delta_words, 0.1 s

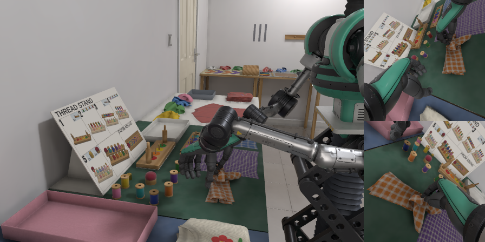R 138 457 894, 0 100 -4, -99 1 12, 0, tips 8 58 120, 17 63 126, 4 71 125, -13 61 121, -28 63 109. L 59 389 715, -1 100 0, 45 0 -89, 46, tips 15 -16 125, 21 -77 126, 4 -77 126, -13 -78 122, -28 -80 109. Base. Camera 496, 0 30 95, 100 -1 0

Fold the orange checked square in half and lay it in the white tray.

R left 14 down 7 near 6 tipaway 0t513530480i503475490m500491497r500500500l500500500 L right 0 open 1t500500500m500501500r500500500l500500500 B500500500
